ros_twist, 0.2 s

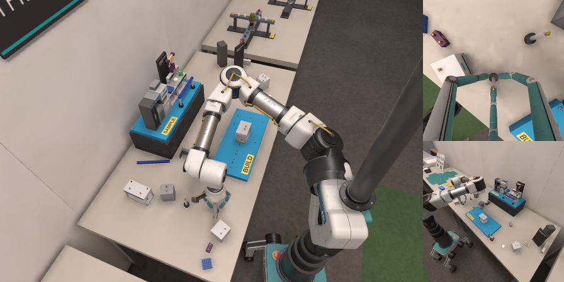R 403 -103 26, 0 0 -100, 3 -100 0, 28, tips 0 -20 199, 17 10 199, -18 10 200. Base. Camera 361 345 1084, 6 -60 -80, -100 -6 -3

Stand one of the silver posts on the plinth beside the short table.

twist: {linear: {x: -0.001, y: 0.001, z: -0.003}, angular: {x: 0.00, y: 0.00, z: 0.00}}
gripper: {position: 0.028}
thumb: {thumb_x: 0.000, thumb_y: 0.000, thumb_z: 0.000}
index: {index_x: 0.000, index_y: 0.000, index_z: 0.000}
middle: {middle_x: 0.000, middle_y: 0.000, middle_z: 0.000}
cmd_vel: {linear: {x: 0.000, y: 0.000}, angular: {z: 0.00}}
